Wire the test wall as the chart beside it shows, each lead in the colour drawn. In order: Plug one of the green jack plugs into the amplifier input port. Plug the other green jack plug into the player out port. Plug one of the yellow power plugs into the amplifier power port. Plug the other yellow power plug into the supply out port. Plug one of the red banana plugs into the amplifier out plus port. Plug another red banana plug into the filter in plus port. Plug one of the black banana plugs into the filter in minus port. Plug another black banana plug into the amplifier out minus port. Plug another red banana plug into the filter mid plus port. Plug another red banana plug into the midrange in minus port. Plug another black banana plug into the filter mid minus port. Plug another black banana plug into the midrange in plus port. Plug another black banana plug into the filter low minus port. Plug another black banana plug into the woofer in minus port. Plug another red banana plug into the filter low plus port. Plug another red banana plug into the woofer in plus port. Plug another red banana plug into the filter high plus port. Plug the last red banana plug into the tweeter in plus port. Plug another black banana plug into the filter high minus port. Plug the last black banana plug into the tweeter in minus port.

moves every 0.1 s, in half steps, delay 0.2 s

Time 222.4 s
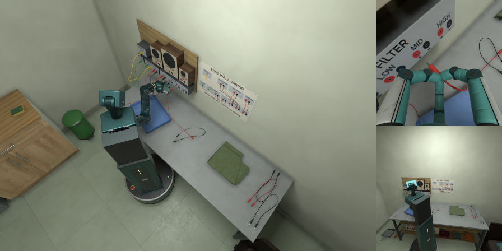C559 R461835536571568518469554421000t500495634i509505638m491505638e405864484

hold
hold
hold
hold
hold
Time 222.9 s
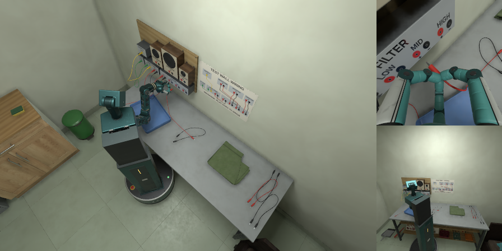C559 R461835536571568518469554421000t500495634i509505638m491505638e405864484

R506498508
R512498518500498500500
R514498522
R516498522
R514498518
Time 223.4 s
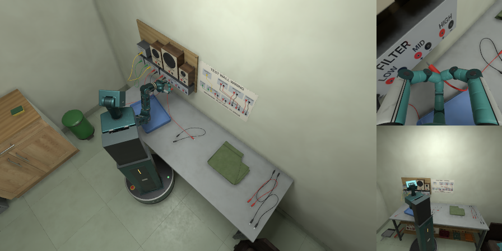C559 R462835538571568518469553421000t500495634i509505638m491505638e406864484

R512498514
R510498512
R510500510
R508500508
R506500508
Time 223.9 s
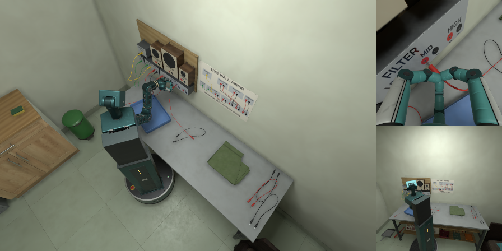C559 R466834542571568519469553421000t500495634i509505638m491505638e408861486

R504500504
R502500502
hold
Rt500511492i479488480m521488480
R502500502t500513489i476486475m524486475
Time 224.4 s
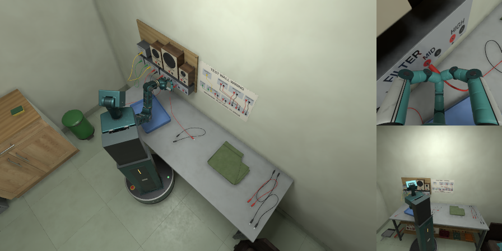C559 R467834544571568519469553421000t500495634i509505638m491505638e409861487

R506500508t500515488i474485473m526485472
R512500512
R514500516
R514502516i474485472
R514502516
